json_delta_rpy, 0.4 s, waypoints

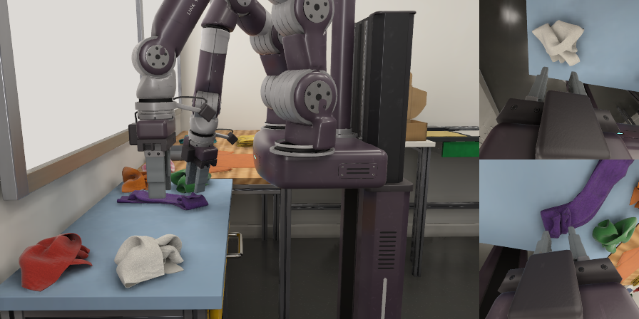R 308 -57 866, 18 -25 -95, 60 -74 30, 36. L 328 301 952, 0 0 -100, 0 -100 0, 42. Base. Camera 183 993 1136, 0 -98 -19, -100 0 -1

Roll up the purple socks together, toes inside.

{"right": {"position": {"x": -4.5, "y": 8.1, "z": -18.6}, "rotation": {"roll": -9.4, "pitch": -7.6, "yaw": 1.8}}, "left": {"position": {"x": -0.1, "y": 0.2, "z": -0.1}}, "base": {"forward": 0.1, "left": -0.1, "turn_left": 0.0}}
